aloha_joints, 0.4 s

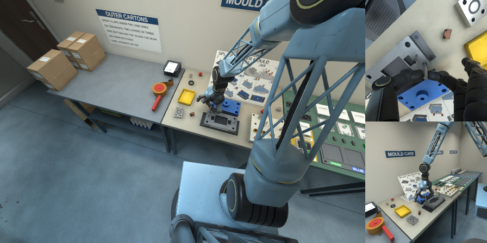R joints 0 26 13 127 -8 26 -21, 567 111 64, 4 4 -100, 76 65 6, 5, tips 0 -17 157, 30 94 176, 0 12 159, -30 94 176. Torso joints 504. Base. Camera 7 213 788, 51 7 -86, 14 -99 0
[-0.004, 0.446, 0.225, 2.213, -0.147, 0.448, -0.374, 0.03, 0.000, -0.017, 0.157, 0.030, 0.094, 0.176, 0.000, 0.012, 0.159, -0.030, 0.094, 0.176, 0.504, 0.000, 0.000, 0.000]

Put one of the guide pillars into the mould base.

[0.006, 0.426, 0.234, 2.212, -0.138, 0.470, -0.383, 0.05, 0.000, -0.019, 0.156, 0.030, 0.094, 0.176, 0.000, 0.013, 0.159, -0.030, 0.094, 0.176, 0.504, 0.000, 0.000, 0.000]
